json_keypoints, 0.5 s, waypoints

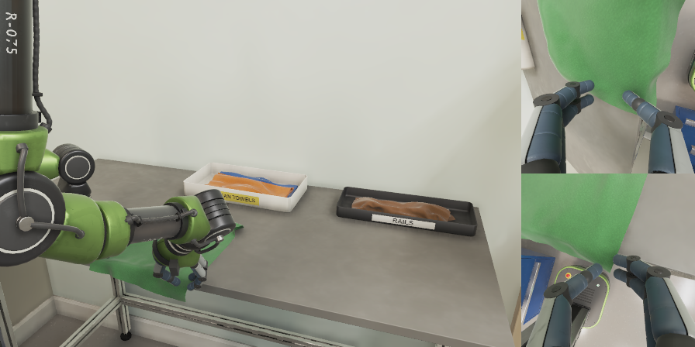R 362 -184 21, 41 17 -90, 37 -93 0, 15, tips 0 -17 145, 12 15 147, -12 15 146. L 424 46 33, 57 -6 -82, -82 7 -57, 40, tips 0 29 146, 12 -28 147, -12 -28 146. Base. Camera -300 -603 566, 87 32 -37, 35 -94 0
{"right": {"points": [312.5, -204.2, 128.1, 355.3, -168.3, 20.5, 368.2, -200.5, 20.5], "thumb": [0.0, -16.9, 145.4], "index": [11.5, 15.2, 146.7], "middle": [-11.5, 14.6, 146.4]}, "left": {"points": [355.5, 53.2, 130.9, 399.5, 47.9, 15.4, 448.5, 43.8, 49.9], "thumb": [0.0, 29.5, 145.7], "index": [11.5, -27.7, 146.7], "middle": [-11.5, -27.7, 146.5]}, "base": [0.0, 0.0, 0.000]}

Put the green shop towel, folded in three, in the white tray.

{"right": {"points": [311.2, -220.2, 127.8, 352.2, -178.3, 20.5, 369.8, -220.9, 20.5], "thumb": [0.0, -21.6, 145.3], "index": [11.5, 21.3, 146.7], "middle": [-11.5, 21.2, 146.4]}, "left": {"points": [354.4, 52.4, 128.5, 395.6, 49.4, 11.0, 450.1, 44.7, 49.2], "thumb": [0.0, 36.3, 146.3]}, "base": [0.8, 0.1, 0.000]}
